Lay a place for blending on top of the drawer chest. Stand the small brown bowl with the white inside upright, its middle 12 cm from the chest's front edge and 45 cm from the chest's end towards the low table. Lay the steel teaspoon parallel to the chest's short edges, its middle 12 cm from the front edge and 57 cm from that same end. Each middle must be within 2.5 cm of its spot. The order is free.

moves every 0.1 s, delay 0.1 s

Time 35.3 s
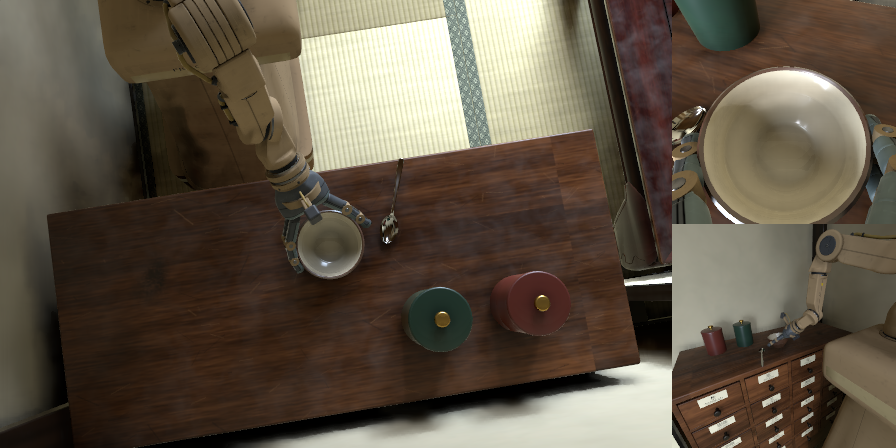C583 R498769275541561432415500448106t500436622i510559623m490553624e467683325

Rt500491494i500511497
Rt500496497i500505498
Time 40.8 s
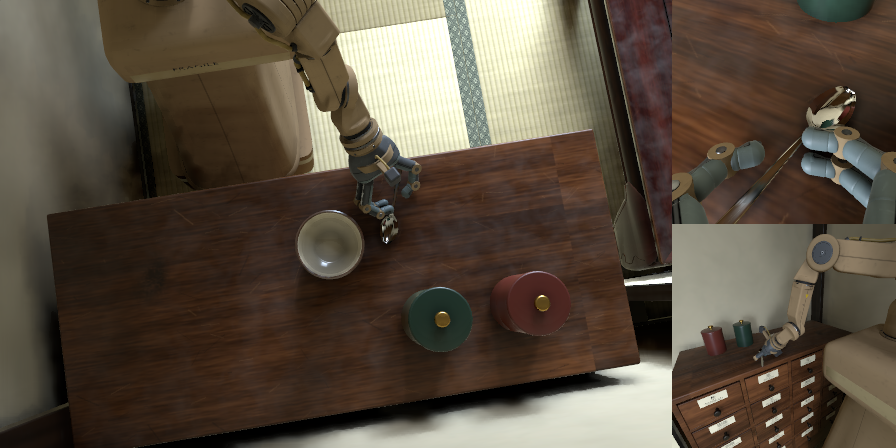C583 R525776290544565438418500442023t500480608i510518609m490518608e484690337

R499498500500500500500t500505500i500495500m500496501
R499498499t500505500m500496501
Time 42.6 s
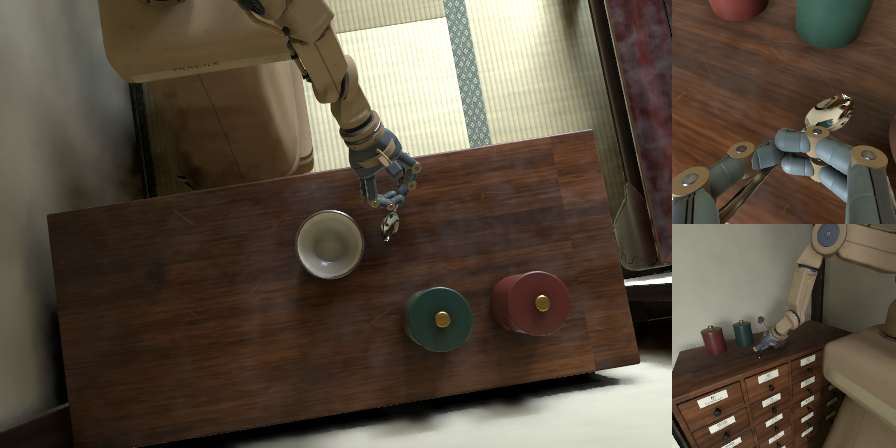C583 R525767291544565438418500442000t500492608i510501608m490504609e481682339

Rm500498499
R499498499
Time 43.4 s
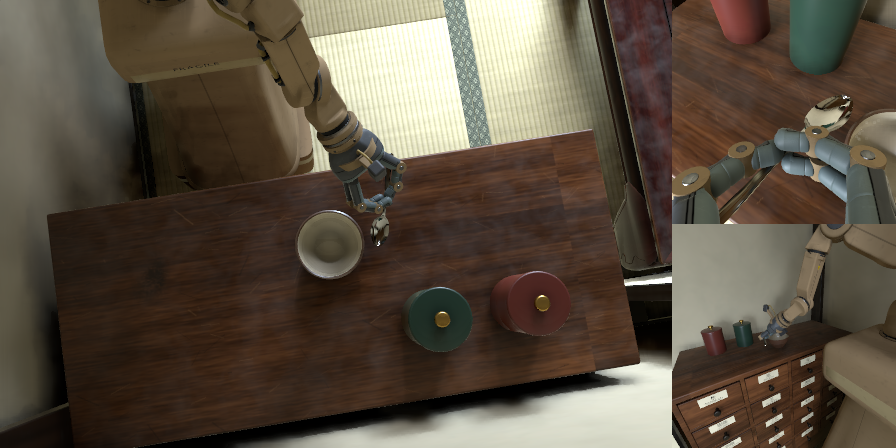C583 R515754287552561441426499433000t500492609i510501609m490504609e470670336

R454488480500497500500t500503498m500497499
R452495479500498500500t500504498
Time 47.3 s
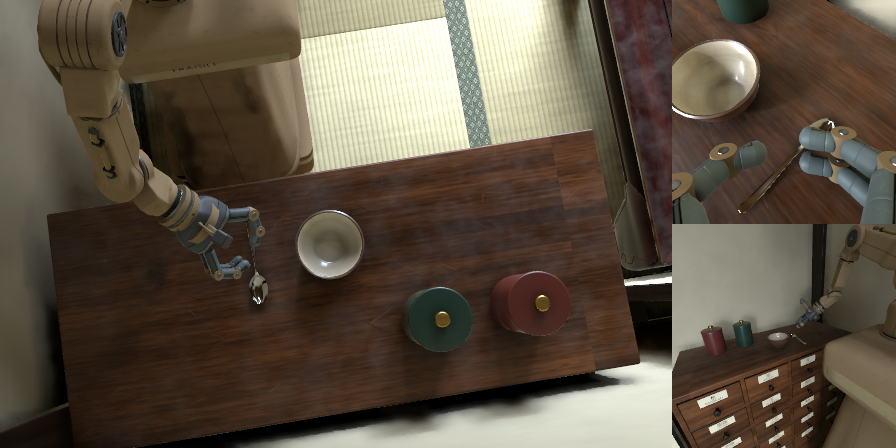C583 R470755269563565458445499417020t500482608i510516609m490516609e436673322

R498474504500508500500
R499483502500505499500
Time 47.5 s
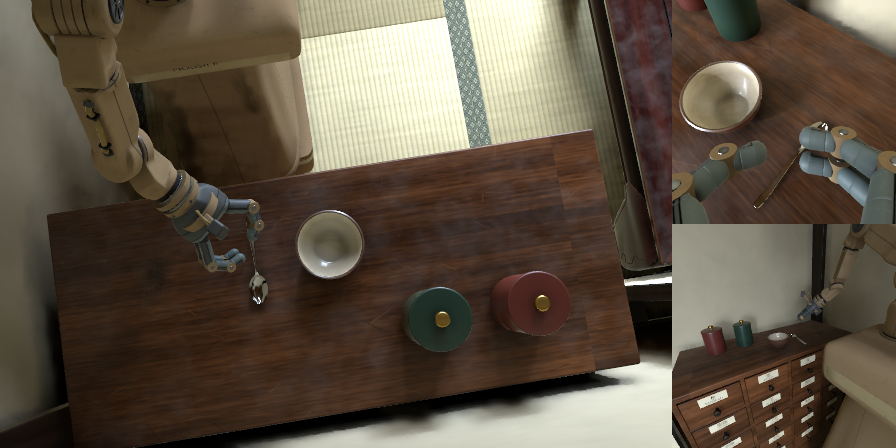C583 R469746271558565451436499423020t500482608i510516609m490516609e438664329

R499492501501503499500
hold
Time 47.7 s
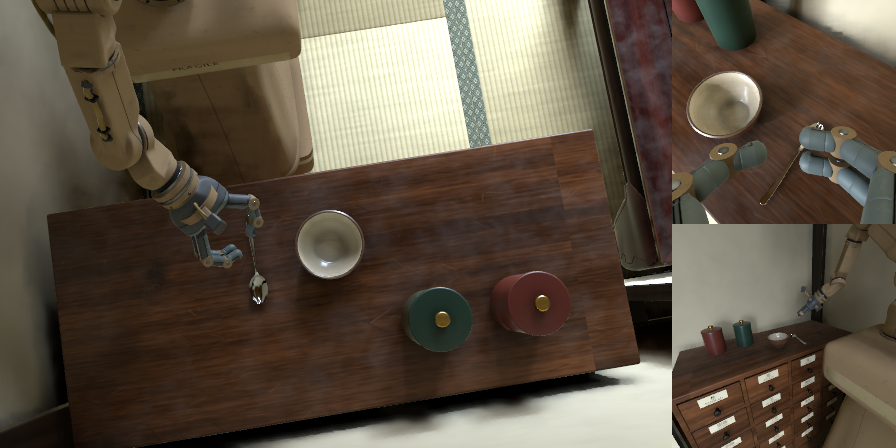C583 R469744272557565450434499425020t500482608i510516609m490516609e438663330

hold
hold
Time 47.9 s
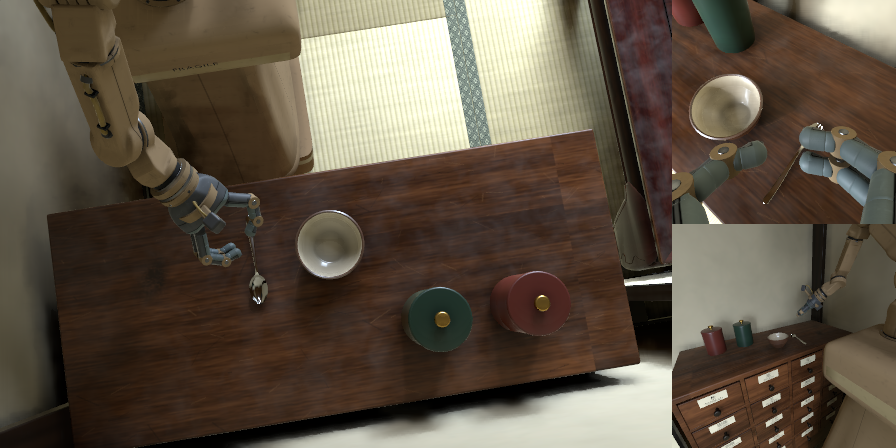C583 R469743272557565450433500425020t500482608i510516609m490516609e438662331

hold
hold
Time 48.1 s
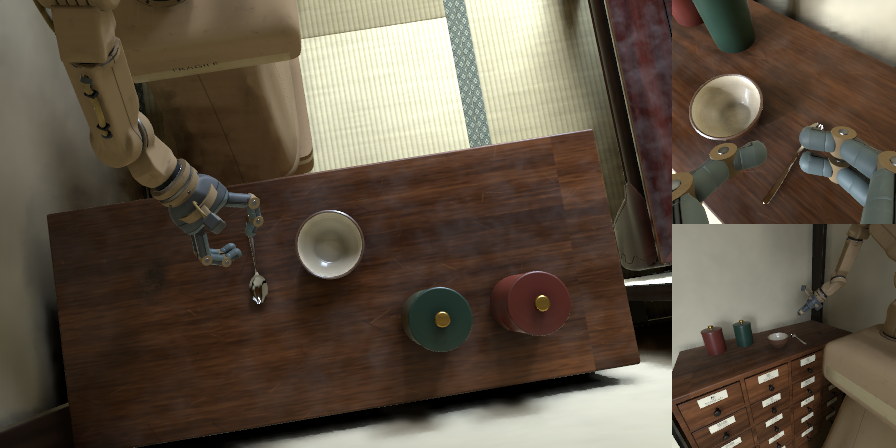C583 R469743272557565450433500425020t500482608i510516609m490516609e438662331

hold
hold
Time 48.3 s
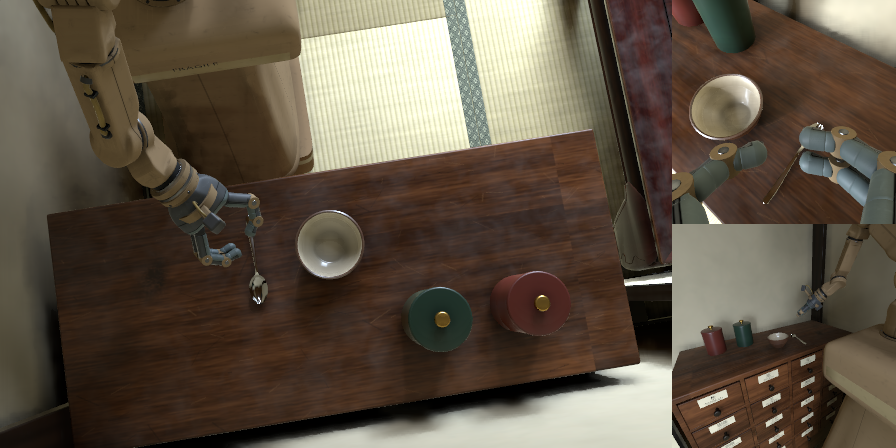C583 R469743272557565450434500425020t500482608i510516609m490516609e438662331

hold
hold
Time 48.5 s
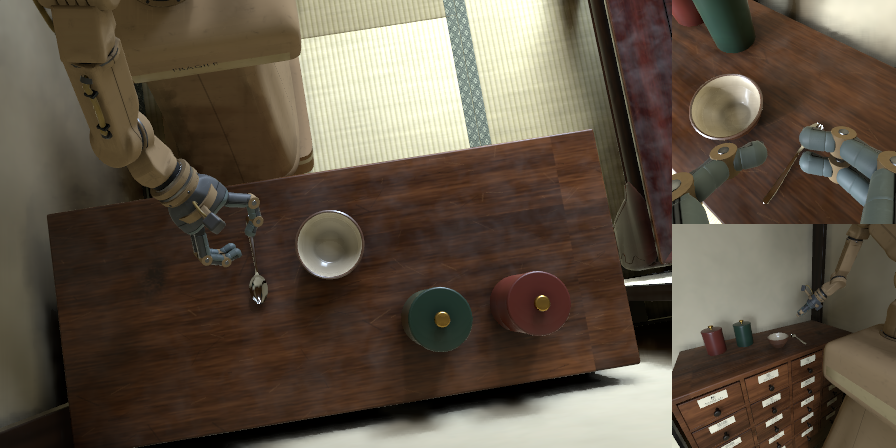C583 R469743272557565450434500425020t500482608i510516609m490516609e438662331

done
